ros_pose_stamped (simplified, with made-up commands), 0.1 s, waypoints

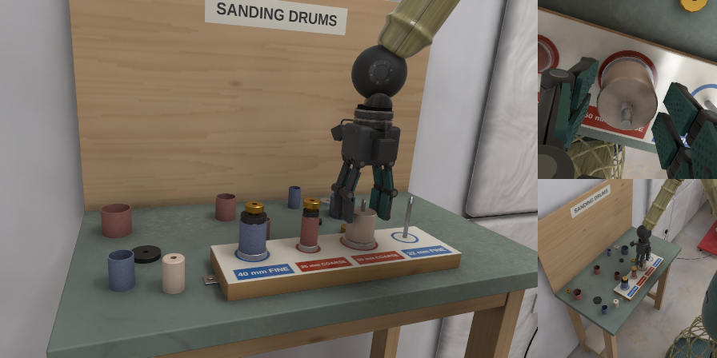R 553 -328 954, -1 2 -100, -40 -91 -1, 61. Camera 198 245 1180, 69 -67 -27, -68 -73 5
pose: {position: {x: 0.5526, y: -0.3284, z: 0.9537}, orientation: {x: -0.978, y: 0.206, z: 0.008, w: 0.007}}
gripper: {position: 0.0609}

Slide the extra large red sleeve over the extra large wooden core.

pose: {position: {x: 0.5521, y: -0.3281, z: 0.9732}, orientation: {x: -0.978, y: 0.206, z: 0.008, w: 0.008}}
